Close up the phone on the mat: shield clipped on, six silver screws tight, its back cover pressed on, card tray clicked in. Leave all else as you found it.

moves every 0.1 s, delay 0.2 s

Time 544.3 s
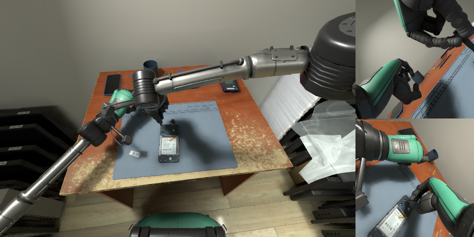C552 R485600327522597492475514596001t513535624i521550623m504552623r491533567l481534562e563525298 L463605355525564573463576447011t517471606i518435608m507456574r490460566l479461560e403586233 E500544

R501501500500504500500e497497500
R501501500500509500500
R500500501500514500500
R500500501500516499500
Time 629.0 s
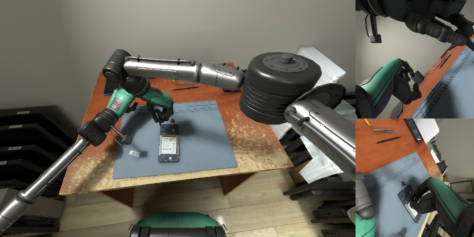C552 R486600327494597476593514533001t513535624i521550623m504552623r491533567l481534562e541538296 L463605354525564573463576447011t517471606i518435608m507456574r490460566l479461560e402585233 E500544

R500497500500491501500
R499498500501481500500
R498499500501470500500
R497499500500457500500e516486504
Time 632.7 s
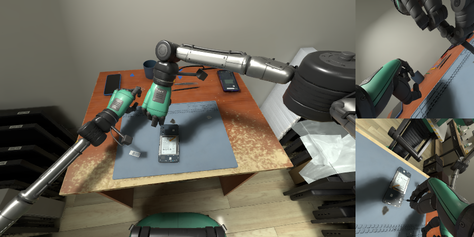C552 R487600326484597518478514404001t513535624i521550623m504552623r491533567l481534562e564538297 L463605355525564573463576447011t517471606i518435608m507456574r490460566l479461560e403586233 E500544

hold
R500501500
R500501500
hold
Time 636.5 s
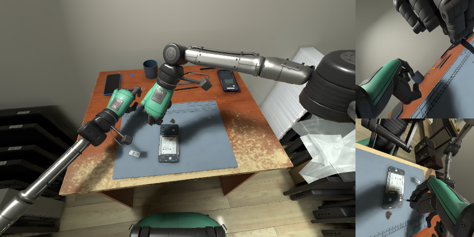C552 R487599326486597520463514408001t513535624i521550623m504552623r491533567l481534562e568537297 L463605355525564573463576447011t517471606i518435608m507456574r490460566l479461560e402585233 E500544

hold
R500501500501497500500
R500501499500504499500
R500501499500506499500
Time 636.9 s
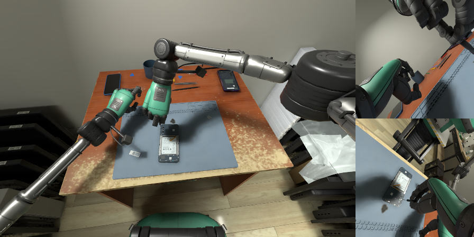C552 R487599326481597516487514402001t513535624i521550623m504552623r491533567l481534562e563537297 L463605354525564573463576447011t517471606i518435608m507456574r490460566l479461560e403585233 E500544

R500501499500505500500
hold
R500500500
hold
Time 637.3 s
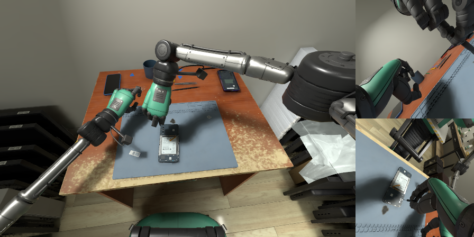C552 R487600326483597518481514403001t513535624i521550623m504552623r491533567l481534562e564538297 L463605355525564573463576447011t517471606i518435608m507456574r490460566l479461560e402585233 E500544

hold
R500499500500502500500e501496500
R500499500500504500500
hold
hold
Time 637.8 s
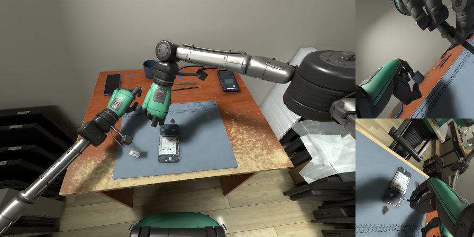C552 R487599326483597518478514403001t513535624i521550623m504552623r491533567l481534562e564537297 L463605355525564573463576447011t517471606i518435608m507456574r490460566l479461560e403585233 E500544

hold
R500500500500502500500
R500500499500504500500
hold
hold
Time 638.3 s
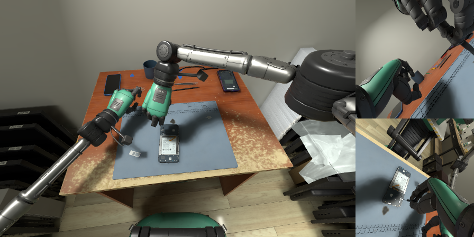C552 R487600326484597518475514404001t513535624i521550623m504552623r491533567l481534562e565537297 L463605355525564573463576447011t517471606i518435608m507456574r490460566l479461560e403586233 E500544

hold
R500500500500502500500
R500500500500504500500
hold
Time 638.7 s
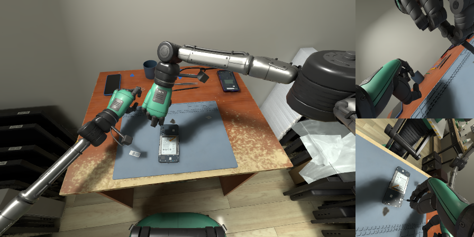C552 R487600326485597519472514405001t513535624i521550623m504552623r491533567l481534562e565537297 L463605355525564573463576447011t517471606i518435608m507456574r490460566l479461560e403586233 E500544

hold
hold
R500500500
hold
hold
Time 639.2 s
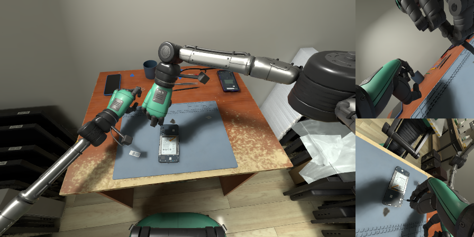C552 R487600326485597519471514405001t513535624i521550623m504552623r491533567l481534562e566537297 L463605355525564573463576447011t517471606i518435608m507456574r490460566l479461560e403586233 E500544

hold
hold
hold
hold
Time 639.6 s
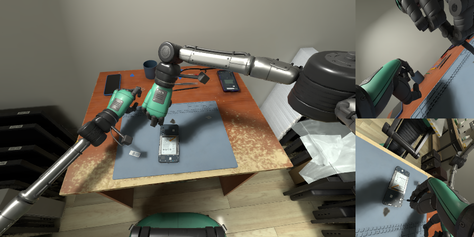C552 R487600326485597519471514405001t513535624i521550623m504552623r491533567l481534562e566537297 L463605355525564573463576447011t517471606i518435608m507456574r490460566l479461560e403586233 E500544

R500499500
hold
R500499500500501500500
R500499500500502500500
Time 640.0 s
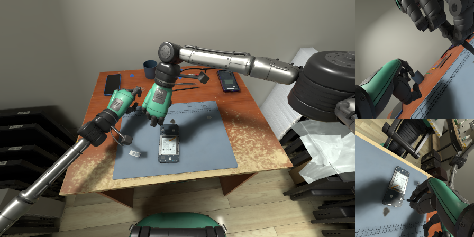C552 R487600326485597519471514405001t513535624i521550623m504552623r491533567l481534562e566537297 L463605355525564573463576447011t517471606i518435608m507456574r490460566l479461560e403586233 E500544

R500499500500502500500
R500500499500502500500
hold
R500500500500501500500
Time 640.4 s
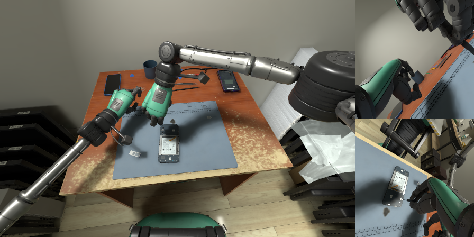C552 R487600326485597519468514406001t513535624i521550623m504552623r491533567l481534562e566537297 L463605355525564573463576447011t517471606i518435608m507456574r490460566l479461560e403586233 E500544

hold
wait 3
R500501499
hold
hold
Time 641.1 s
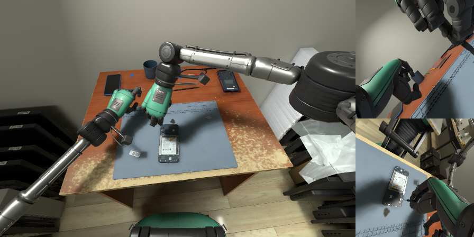C552 R487600326486597520467514407001t513535624i521550623m504552623r491533567l481534562e567537297 L463605355525564573463576447011t517471606i518435608m507456574r490460566l479461560e403586233 E500544

hold
R501499500
R501498500
R500498500500501500500
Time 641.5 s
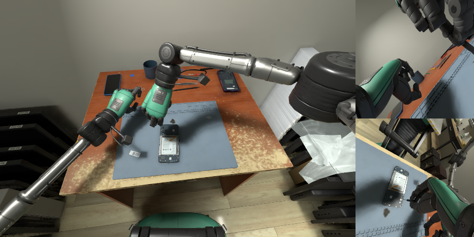C552 R487600326486597520467514406001t513535624i521550623m504552623r491533567l481534562e567538297 L463605355525564573463576447011t517471606i518435608m507456574r490460566l479461560e403586233 E500544

R500499500500502500500
R500500500500503500500
R500500500
R500500500500501500500
